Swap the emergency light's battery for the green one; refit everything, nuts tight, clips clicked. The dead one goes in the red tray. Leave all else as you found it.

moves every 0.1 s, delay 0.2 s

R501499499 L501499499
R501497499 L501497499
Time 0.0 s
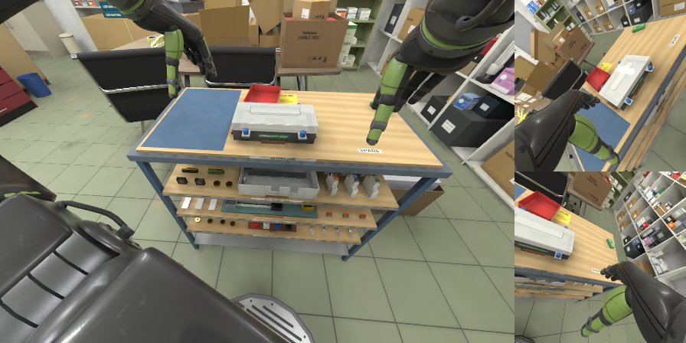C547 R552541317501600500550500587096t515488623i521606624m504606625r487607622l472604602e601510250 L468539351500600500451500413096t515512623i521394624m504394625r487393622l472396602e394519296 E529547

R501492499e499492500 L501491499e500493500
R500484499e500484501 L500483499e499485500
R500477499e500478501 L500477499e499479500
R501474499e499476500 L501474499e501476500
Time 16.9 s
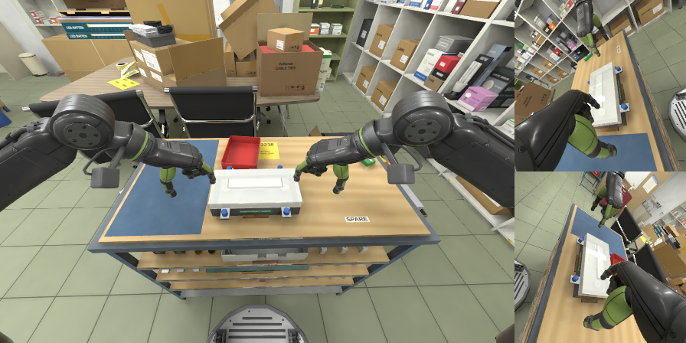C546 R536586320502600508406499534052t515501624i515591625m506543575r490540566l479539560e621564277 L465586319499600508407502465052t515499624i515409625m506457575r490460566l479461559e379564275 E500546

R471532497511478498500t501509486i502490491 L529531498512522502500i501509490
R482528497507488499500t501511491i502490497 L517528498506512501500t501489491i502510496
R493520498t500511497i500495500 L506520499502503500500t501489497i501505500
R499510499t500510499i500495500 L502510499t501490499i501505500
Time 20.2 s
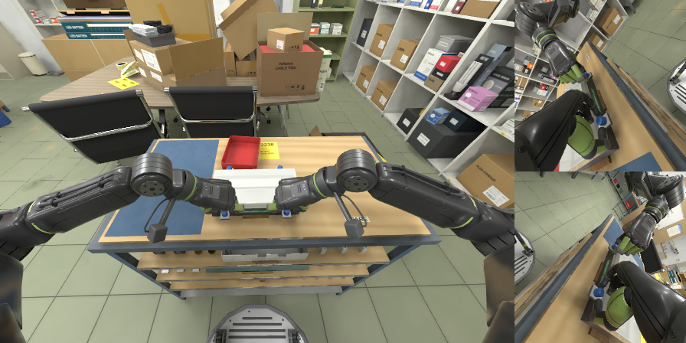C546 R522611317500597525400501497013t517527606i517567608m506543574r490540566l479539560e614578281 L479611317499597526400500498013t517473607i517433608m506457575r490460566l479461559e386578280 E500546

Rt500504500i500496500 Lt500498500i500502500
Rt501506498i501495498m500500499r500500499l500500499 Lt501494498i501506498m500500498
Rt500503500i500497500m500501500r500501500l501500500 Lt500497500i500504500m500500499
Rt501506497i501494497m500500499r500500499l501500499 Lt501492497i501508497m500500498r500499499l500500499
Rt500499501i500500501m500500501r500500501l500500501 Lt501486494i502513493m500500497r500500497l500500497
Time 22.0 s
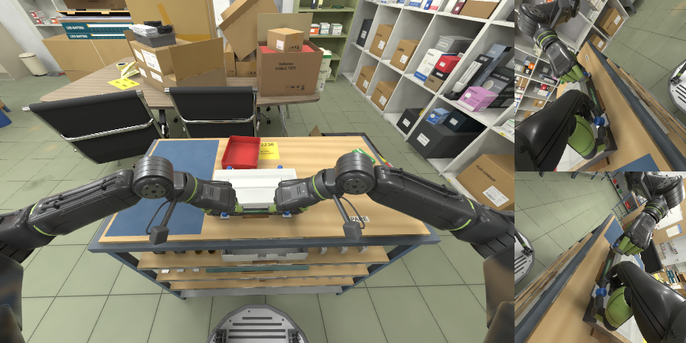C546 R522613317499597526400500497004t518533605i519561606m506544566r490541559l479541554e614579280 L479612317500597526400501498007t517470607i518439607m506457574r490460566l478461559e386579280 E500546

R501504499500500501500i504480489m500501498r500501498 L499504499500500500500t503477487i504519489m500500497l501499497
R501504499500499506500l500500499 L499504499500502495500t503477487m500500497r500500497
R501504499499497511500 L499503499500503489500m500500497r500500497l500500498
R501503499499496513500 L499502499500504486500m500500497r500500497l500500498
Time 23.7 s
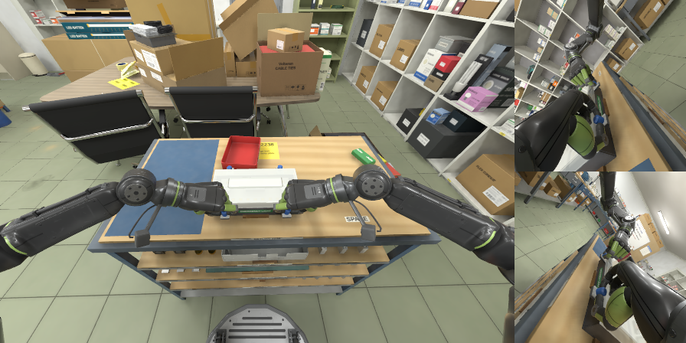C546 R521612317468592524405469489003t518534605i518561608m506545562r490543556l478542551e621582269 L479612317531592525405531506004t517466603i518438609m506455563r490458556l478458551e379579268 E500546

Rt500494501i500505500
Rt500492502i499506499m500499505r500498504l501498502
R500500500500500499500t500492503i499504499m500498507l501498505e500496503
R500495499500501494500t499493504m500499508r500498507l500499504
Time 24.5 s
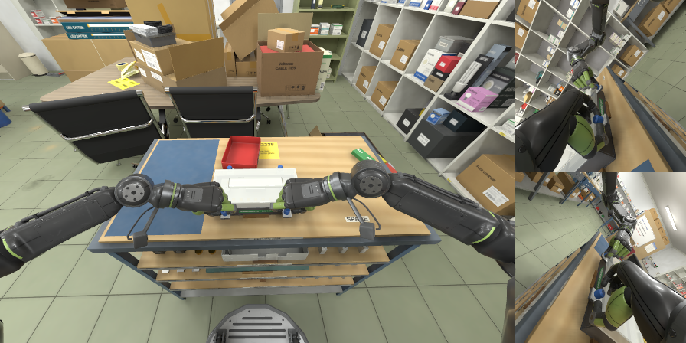C546 R521610317476594524403477491017t517523607i517568608m506544571r490541562l478540556e620579273 L480612317540588524408539509003t517465603i518438609m506455562r490457556l478458551e379581265 E500546

R501496499500501496500r500500502
Rt500501500r500500502l500500502
R501499500l500500502
Rr500499501
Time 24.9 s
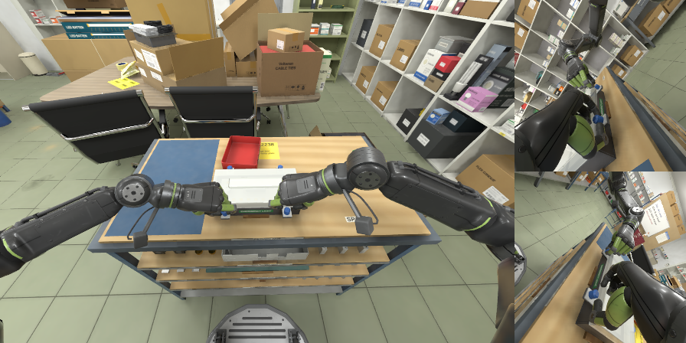C546 R522607317490596525401491495014t517526606i517567608m506543574r490541564l479539558e618576278 L480612317540588524408539509003t517465603i518438609m506455562r490457556l478458551e379581265 E500546

hold
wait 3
R502500500
hold
hold
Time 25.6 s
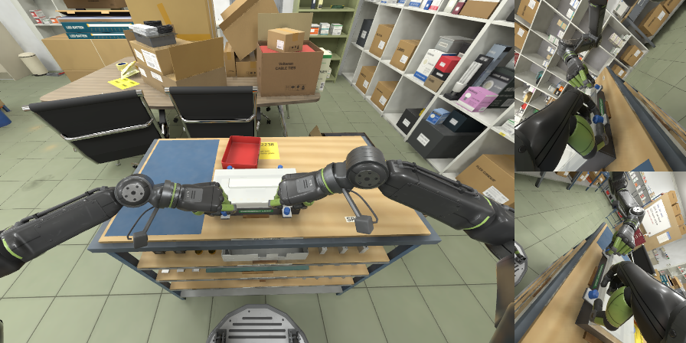C546 R522607317490596525401491495013t517527607i517567608m506543574r490540566l479539560e618576278 L480612317540588524408539509003t517465603i518438609m506455562r490457556l478458551e379581265 E500546

hold
R500488503500502496500 Lt502489496i503514492
R499478509500503492500 Lt500501500i500501500
R498480525497502493500 Lt500502501i500498500
R498489540493500496500 Lt500504501i499496500
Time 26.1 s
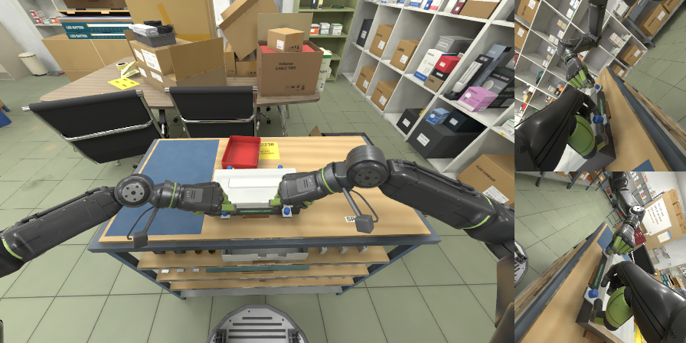C546 R522605318492596525400493496013t517527607i517567608m506543574r490540566l479539560e617575280 L480612317540588524408539509003t517465603i518438609m506455562r490457556l478458551e379581265 E500546

R499495549490500498500 Lt499507503i499494499m500501503r500501502l500501501
R500498550490500499500 L502500500500499501500t499509504i499495498m500501506r500503503l501502505
R500499550491500500500 L502494499500498508500t500509504i500498499r500502506l500501503
R499501548492500500500 L502489498499496516500t500509504i500501499m500500506r500501504l501501505
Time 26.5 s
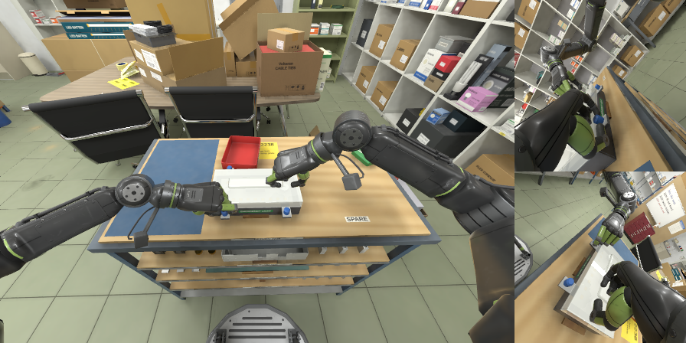C546 R522600332500599516400500498013t517527607i517567608m506543574r490540566l479539560e607572291 L480612317540588524408539509008t517468603i517434609m506455563r490458556l478458551e379581265 E500546

R500505543493500500500 L502485498499495519500t500501501m500500506l500501504
R500510536494500499500 L501483501500495520500t500498500i500501500r500500502
R501516521497501499500 L501476511499495518500t500496499m500500503r500500502l500501502
R501519506e495506501 L501472523496496514500r500500502
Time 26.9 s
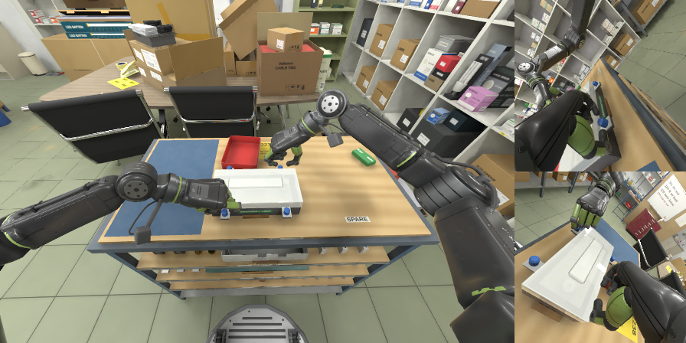C546 R521601352500600503400500497013t517527607i517567608m506543574r490540566l479539560e593571301 L480608316521594525402521504018t517477607i517432608m506456571r490460562l479460557e381577272 E500546

R502513500e502504498 L501480538493498509500r500500502l501500501
R501504499 L500492550491500503500r500500502
L498498557490500500500r500500502
R500499499 L497500557490500499500
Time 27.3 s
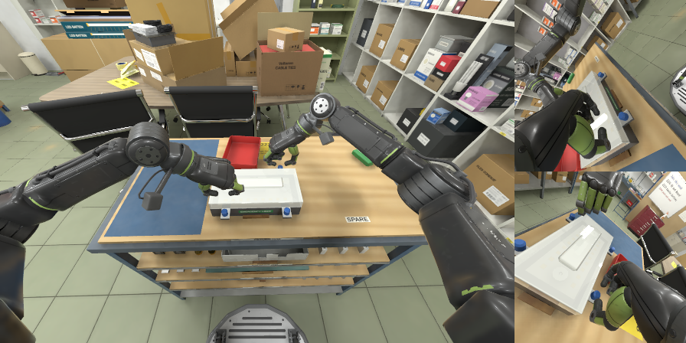C546 R521608358501600499400501498013t517527607i517567608m506543574r490540566l479539560e589572303 L479599326500598520400500498014t517473606i517433608m506456574r490460564l478461559e390571287 E500546

L498503554490500500500
L499507547492500500500
L499514528496499500500e521498513
L499519511499499500500
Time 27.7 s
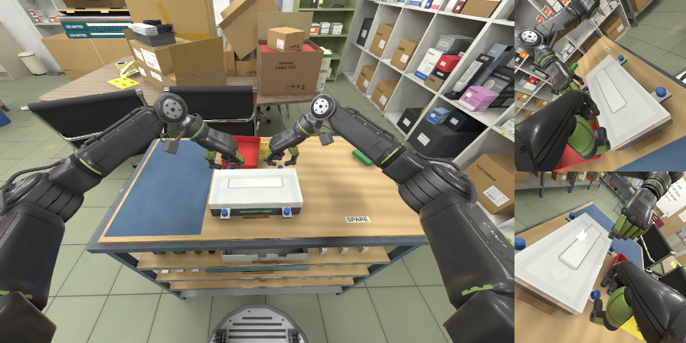C546 R521608358501600500400501498013t517527607i517567608m506543574r490540566l479539560e589572302 L478600350500600504400500498013t517473606i517433608m506456574r490460566l479461559e404571298 E500546

L499515501
L499508499
hold
hold
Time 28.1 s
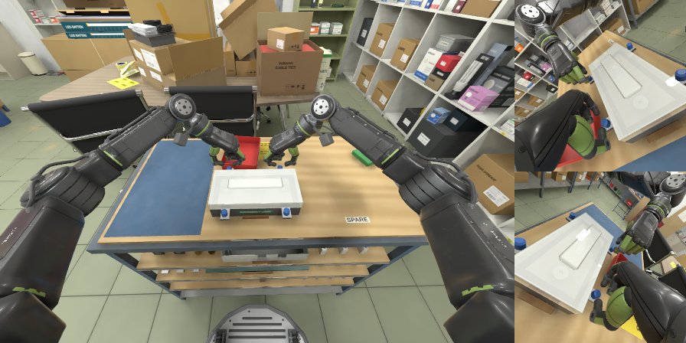C546 R521608357501600500400501498013t517527607i517567608m506543574r490540566l479539560e589572302 L478607357500600499400500498013t517473606i517433608m506456574r490460566l479461559e410572301 E500546

hold
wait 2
R499498498
hold
hold
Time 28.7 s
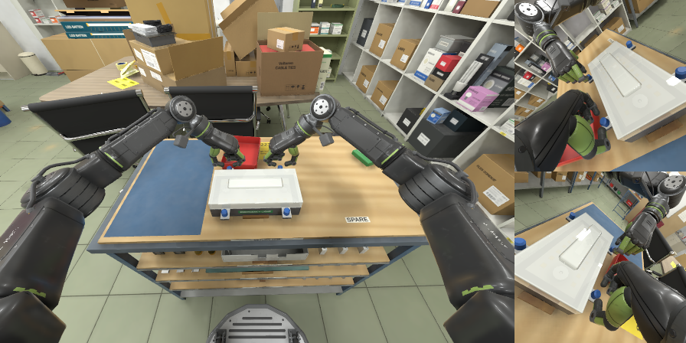C546 R521608357501600500400501498013t517527607i517567608m506543574r490540566l479539560e589572302 L478607358500600500400500498013t517473606i517433608m506456574r490460566l479461559e410572301 E500546

hold
R500503499500500501500 L501503498
R499507499 L502507498
R500508499 L501508498
R500507499 L501506498
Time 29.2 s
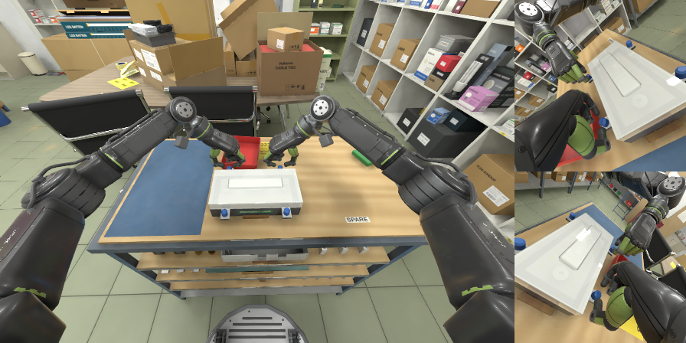C546 R521609357500600500400500498013t517527607i517567608m506543574r490540566l479539560e589572302 L478608357500600500400500498013t517473606i517433608m506456574r490460566l479461559e410572301 E500546

R500504499 L500503499
hold
L500499499
Rt500504500i500496500 Lt501497500i501504500
